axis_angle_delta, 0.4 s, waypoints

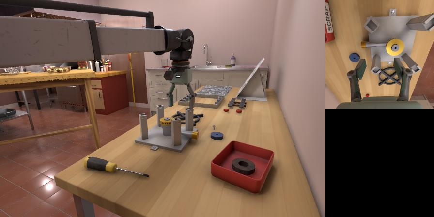R 844 -278 131, 0 0 -100, 2 100 0, 72. Base. Camera 239 -508 311, 85 44 -28, 44 -90 -4

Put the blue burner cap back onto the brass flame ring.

position: 4.2 -11.4 -1.2; rotation: -0.89 0.45 -0.01 0.1
base: 0.0 0.0 0.0
